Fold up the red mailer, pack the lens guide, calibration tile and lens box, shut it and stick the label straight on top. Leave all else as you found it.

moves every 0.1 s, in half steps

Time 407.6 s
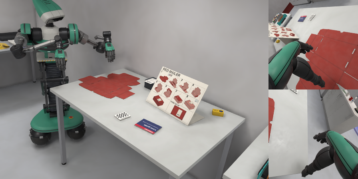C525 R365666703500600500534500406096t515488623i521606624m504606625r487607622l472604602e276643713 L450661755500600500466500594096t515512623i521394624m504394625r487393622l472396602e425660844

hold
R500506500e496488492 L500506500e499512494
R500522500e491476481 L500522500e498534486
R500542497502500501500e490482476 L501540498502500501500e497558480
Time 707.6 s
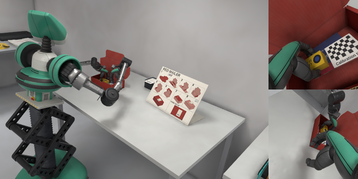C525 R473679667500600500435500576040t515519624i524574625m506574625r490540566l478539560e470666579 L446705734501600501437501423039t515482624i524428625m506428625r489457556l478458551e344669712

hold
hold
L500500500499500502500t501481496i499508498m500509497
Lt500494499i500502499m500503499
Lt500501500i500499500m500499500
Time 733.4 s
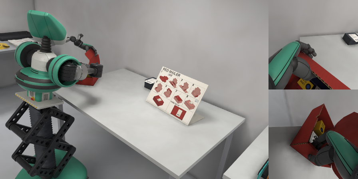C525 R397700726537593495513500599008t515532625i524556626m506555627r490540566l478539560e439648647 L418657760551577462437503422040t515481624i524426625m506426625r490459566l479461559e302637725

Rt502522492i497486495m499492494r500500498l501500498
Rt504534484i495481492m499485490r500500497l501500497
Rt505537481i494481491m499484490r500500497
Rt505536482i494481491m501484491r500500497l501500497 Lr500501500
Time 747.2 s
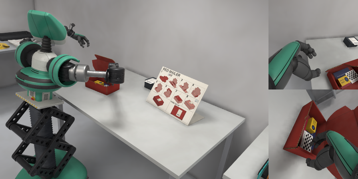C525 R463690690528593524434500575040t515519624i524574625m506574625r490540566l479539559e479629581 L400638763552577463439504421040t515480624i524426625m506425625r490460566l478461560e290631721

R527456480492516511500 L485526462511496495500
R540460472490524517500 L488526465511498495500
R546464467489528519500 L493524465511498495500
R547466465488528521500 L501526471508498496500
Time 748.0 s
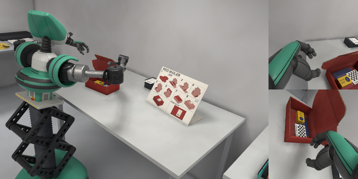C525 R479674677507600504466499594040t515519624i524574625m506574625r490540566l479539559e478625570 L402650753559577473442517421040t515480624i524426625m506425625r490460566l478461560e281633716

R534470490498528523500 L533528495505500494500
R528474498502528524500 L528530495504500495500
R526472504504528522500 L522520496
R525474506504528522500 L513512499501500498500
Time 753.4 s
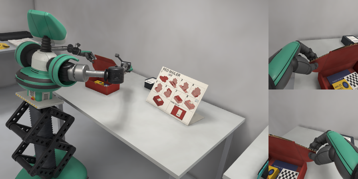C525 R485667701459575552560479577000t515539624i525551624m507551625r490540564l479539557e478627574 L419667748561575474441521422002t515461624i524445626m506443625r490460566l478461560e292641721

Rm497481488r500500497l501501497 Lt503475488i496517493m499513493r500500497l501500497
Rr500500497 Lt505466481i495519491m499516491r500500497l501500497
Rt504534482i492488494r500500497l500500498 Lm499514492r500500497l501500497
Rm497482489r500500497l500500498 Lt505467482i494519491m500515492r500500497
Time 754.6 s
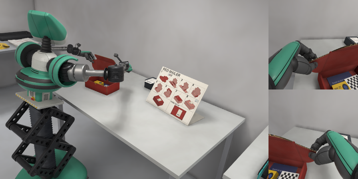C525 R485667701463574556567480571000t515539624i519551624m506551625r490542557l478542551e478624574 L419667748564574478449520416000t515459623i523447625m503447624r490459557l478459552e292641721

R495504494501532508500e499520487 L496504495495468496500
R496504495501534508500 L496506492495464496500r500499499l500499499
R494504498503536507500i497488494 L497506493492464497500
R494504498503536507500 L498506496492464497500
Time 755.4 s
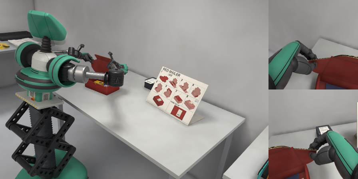C525 R483667699488570570595487529000t513540623i523550624m507553626r490543556l478542551e479631574 L418667745571570507497512401000t513458623i523449625m505444625r490457556l478458551e298647722

R480504500497536508500m497476485 L503506482490464500500e549514511
R473504500497536508500 L506506475493464500500e557514509
R467504501499532509500 L508506471493468500500
R470502503498524506500 L510506473493476500500
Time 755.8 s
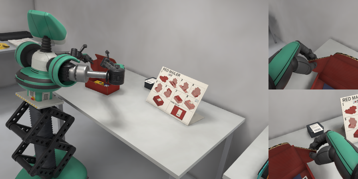C525 R479668699502570571600492505000t513540623i523551624m507553626r490543556l478542551e479631582 L418668742568570521522507403000t513458623i523448626m505445625r490457556l478458551e308650724

R478502504498514503500 L510506480496484499500
R486500502499506502500
L505504494499500502500
Rt506532483i497487494m497478485
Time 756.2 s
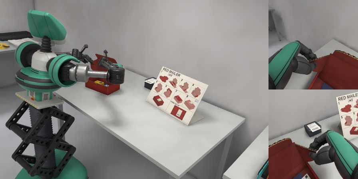C525 R478668699506571571600493500000t514540623i524551624m507552626r490543556l478542551e479632586 L419668741567570524527507404000t514458623i523447626m505445625r490457556l478458551e312652724

hold
R492500504499502502500t505528487i496490496m498481488 L507506490499498502500t504473486i497518491m500515491
R480500508500508503500t504525488i495493497m498483489 L513506482497492500500t504476489i497516493m500514493
R466504510503516502500t504523490m498484490e496498546 L519508470500484497500t503479490i498515493m500513493
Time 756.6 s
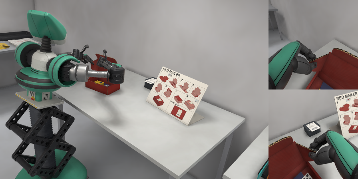C525 R476668699508570571600493495000t515539623i524552625m506551625r490543556l478542551e479632588 L420668739566570527532506405000t514458623i522446626m505446624r490457556l478458551e315653724

R452510512507524497500t504521491i498493497 L526514457502478494500t503480491i499514494m500511494
R445520505513522492500t503520492 L521524446510478490500t502481492m500509495
R448536487522514486500t502520492m498487492 L504540444519486484500t500482492i499515494m500507496
R455548473527504483500t500520492m499489493e494556505 L489554447526496481500t499482492m500506497
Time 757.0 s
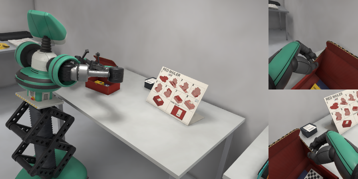C525 R467672698524559577597487479000t518537624i524554625m507549624r490543556l478542551e478635598 L420671730568559544547512412000t518460624i524443627m506448623r490457556l478458551e325659722

R462556468528498481500i498492497m498489494e491576489 L482562453527502480500t497482493e476552475
R471564469528496478500t498520492m499490495e487586481 L482568460530504479500t495483493m500504498e467566464
R475570472529496477500t498519492m500492496e481588479 L485576467530506479500e463572456
R483566476527496480500t495519492i498489496e479578475 L485574477526506484500e463562456
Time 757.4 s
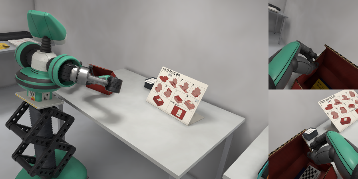C525 R462683691532537587594476475000t519538624i523556626m505547624r490543556l478542551e475652594 L416683723576536554549522416000t518460624i525444627m506449623r490457556l478458551e318671715

R490554480519494484500i499491496m499492495e481558472 L483562486520506490500m500503499e462544463
R496536485510494490500i499491497m502495497e488534476 L485544494513506495500t495482492e469526475
R497520493504496495500t496519492i498490496 L491526499
hold
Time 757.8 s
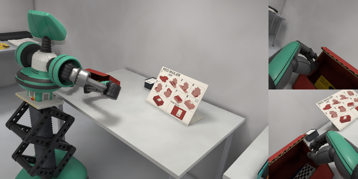C525 R461689688532528590593472475000t518537624i524554625m507548624r490543556l478542551e472661590 L414688722579527555549527417000t518461624i525444626m506449623r490457556l478458551e313677710

Lt494481492m500501499
Rt495519492i498492497
L499500502500500500500
hold
Lm500500501
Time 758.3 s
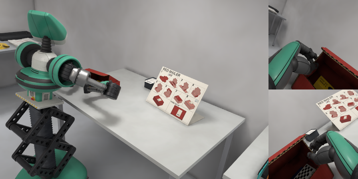C525 R461689688532528591593472475000t518537624i524553625m507548624r490543556l478542551e472661590 L413688722579526556550526417000t517461624i525444626m506449623r490457556l478458551e313678710

Rt494520492i498493497
L500500500500500500500
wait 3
Rt493520492
Lt496489496i497509497
Lt500499500i500501500
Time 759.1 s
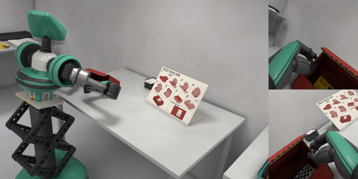C525 R461689688532528591593472475000t518537624i524553625m507549624r490543556l478542551e472660590 L413688722579526556550526418000t516461624i525444626m506449624r490457556l478458551e313678710

Lt500501500i500499500m500499500
Lt500501500i500499500m500498500
Lt499502499i500498499m500497500
Rt492520491i499494498m498493496 Lt499502499i500498499m500497500
Lt499508500i500492499m500491501r500501502l500501501
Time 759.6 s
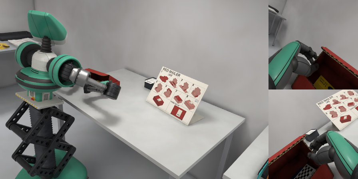C525 R461689688532528591593472475000t516537624i524554625m506549624r490543556l478542551e472660590 L413688722579526556550526417007t516465624i525440626m506445624r490457556l478458551e313678710

Lt499512500i501486499m500486501r500502506l501502505
Lt499516500i499484499m500482501r500501504l500501504
Lt499515500i499487500m500484501r500502504l501502504
Lt500509500m500489500r500501505l501502503
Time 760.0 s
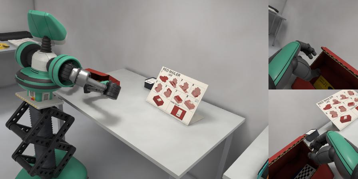C525 R461689688532527591593473475000t516538624i524554625m506549624r490543556l478542551e472660590 L413688722579526556550527417044t515482624i524423625m506425626r490460561l478461556e313678710

Li499498500m500495500l501501503
hold
Lt500501500r500500502l500500501
Ll500500501
hold
L497500498499500502500
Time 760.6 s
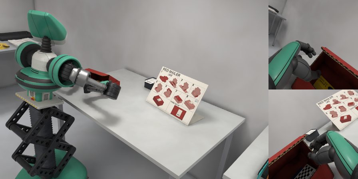C525 R461689688532527591593473475000t516538624i524554625m506549624r490543556l478542551e472660590 L413688722579526556550527417048t515485624i524422625m506422625r490460566l479461559e313678710

Rt493519492i498493497m500494497 L490504493499502504500
L481502486499502504500e479504492
L471494479500502503500
L464488479
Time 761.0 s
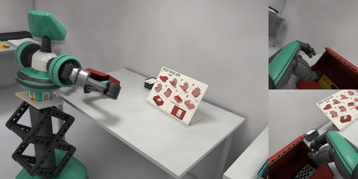C525 R461689688532528591593472476000t516538624i523554625m506549624r490543556l478542551e472660590 L411689720579528555548527417048t515485624i523422625m506422625r490460566l479461559e309678709

L461488486
L462490502
L462490519500500503500
L466488530499504509500
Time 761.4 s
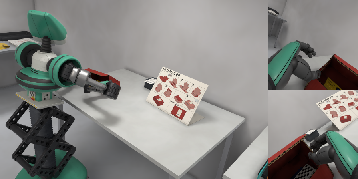C525 R461689688532528591593472476000t516538624i523554625m506549624r490543556l478542551e472660590 L401686719579529555547528417048t515485624i523422625m506422625r490460566l479461559e301674709

L482486532498508520500
L495482531496512529500e474452523
L502482528495514534500e478450524
L505482528496514536500
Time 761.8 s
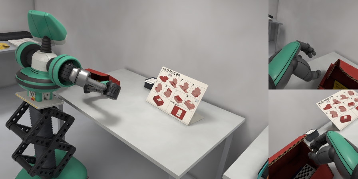C525 R461689688532528590593472476000t516538624i523554625m506549624r490543556l478542551e472661590 L399683725576545547535534413048t515485624i523422625m506422625r490460566l479461559e294665714

L506482529496514536500
L505482528496516536500
L505482528496516536500
Rm500495498 L507482527496514536500
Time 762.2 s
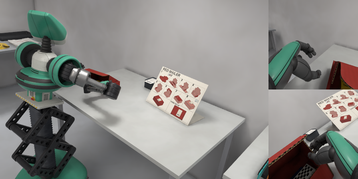C525 R461689688532528590593472476000t516538624i523554625m506549624r490543556l478542551e472660590 L400681731566565538515538409048t515485624i523422625m506422625r490460566l479461559e292656716

L507482527496514536500
L508476523494516535500
L511466515493520534500
L514454505492522531500
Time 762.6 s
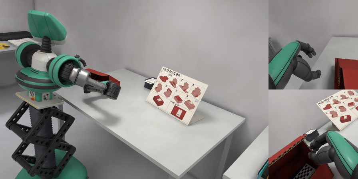C525 R461689688532528590593472476000t516538624i523554625m507550625r490543556l478542551e472661590 L401676735551581529494536407048t515485624i523422625m506422625r490460566l479461559e292650719

L515444496489524529500
L517440493487526528500e522464518
L517440493487526528500e529464518
L521446485490526527500
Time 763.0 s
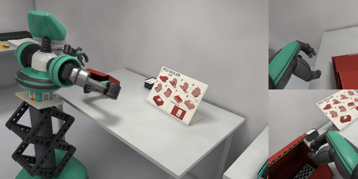C525 R461689688532528590593472476000t516538624i523554625m507550625r490543556l478542551e472661590 L404665734536592514471525408048t515485624i523422625m506422625r490460566l479461559e297643723

L530458472493524527500
L544476453495522524500
L559496432499518522500
L568512416502518521500e615500511
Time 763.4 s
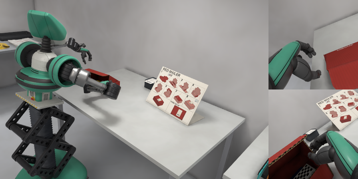C525 R461689688532528590593472476000t516538624i523554625m507550625r490543556l478542551e472660590 L412659724521598506453516413048t515485624i523422625m506422625r490460566l479461559e313642727

L571518411505516521500e619496502
L566516419504514518500e611494493
L551512436502512514500
L532508459501508508500
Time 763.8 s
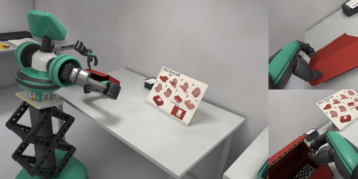C525 R461689688532528590593472476000t516538624i523554625m507550625r490543556l478542551e472661590 L424662708509599508443512419048t515485624i523422625m506422625r490460566l479461559e335641726

L516502482502504504500
hold
hold
hold
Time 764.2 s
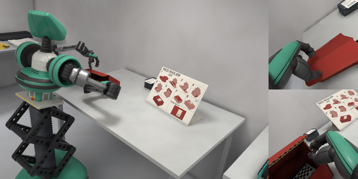C525 R461689688532528590593472476000t516538624i523554625m507550625r490543556l478542551e472661590 L427663705506599509440511420048t515485624i523422625m506422625r490460566l479461559e339641725

hold
L503506500
L508512499498498499500
L513520495498496499500
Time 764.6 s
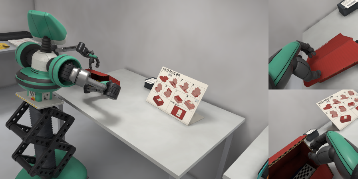C525 R461689688532528590593472476000t516538624i523554625m507550625r490543556l478542551e472660590 L428665704507599508441510420048t515485624i523422625m506422625r490460566l479461559e339641725

L517524493500496500500
L515526493503496500500
L507526493504498498500
L502528497509498494500
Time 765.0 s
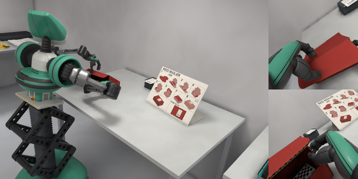C525 R461689688532528590593472476000t516538624i523554625m507550625r490543556l478542551e472661590 L430670703507599510443513419048t515485624i523422625m506422625r490460566l479461559e342644723

L500526497513500489500
L498522499514500491500
L500516500513500492500
L500510500
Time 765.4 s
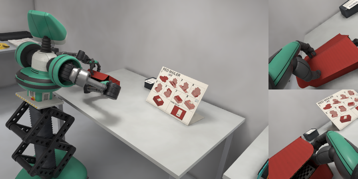C525 R461690688532529590593472476000t516538624i523554625m507550625r490543556l478542551e472661590 L431674703513597519444523420048t515485624i523422625m506422625r490460566l479461559e341646723

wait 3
Rt496510497i500496499m499497499
Rt501500500i500499500m500499500
Rt500499500i500501500m500501500 Lt501501501
Rt500499500i500502500m500502500
Rt499499500i500503500m500503500
Rt499498500i500503500m500504500 Lt501500500
